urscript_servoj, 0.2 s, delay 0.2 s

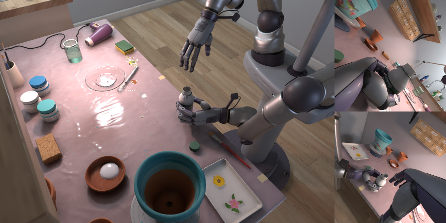R joints -23 16 130 -73 14 60, 468 -77 208, 1 0 -100, 89 46 1, 106, tips 17 -13 136, 28 115 137, 6 116 138, -18 116 134. L joints 8 64 115 141 76 -107, 559 -3 79, 34 -94 -5, -94 -34 3, 42, tips 17 -20 137, 25 -79 138, 5 -79 138, -14 -81 134. Camera 887 596 779, -26 -62 -74, -92 39 0
servoj([-0.4087, 0.2741, 2.2712, -1.2822, 0.2364, 1.0406]) # right
rq_move(0) # right
set_thumb([0.017, -0.013, 0.136]) # right
set_index([0.028, 0.115, 0.137]) # right
set_middle([0.006, 0.116, 0.138]) # right
set_ring([-0.018, 0.116, 0.134]) # right
servoj([0.1472, 1.1209, 2.0126, 2.4568, 1.3214, -1.8723]) # left
rq_move(153) # left
set_thumb([0.017, -0.020, 0.137]) # left
set_index([0.025, -0.079, 0.138]) # left
set_middle([0.005, -0.079, 0.138]) # left
set_ring([-0.014, -0.081, 0.134]) # left

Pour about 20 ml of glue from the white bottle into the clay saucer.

set_thumb([0.017, -0.012, 0.136]) # right
set_index([0.028, 0.114, 0.137]) # right
set_middle([0.005, 0.116, 0.138]) # right
set_ring([-0.017, 0.116, 0.134]) # right
servoj([0.1665, 1.1700, 1.9836, 2.4209, 1.3369, -1.8906]) # left
rq_move(188) # left
set_thumb([0.020, -0.055, 0.126]) # left
set_index([0.023, -0.056, 0.132]) # left
set_middle([0.005, -0.067, 0.134]) # left
set_ring([-0.015, -0.076, 0.133]) # left
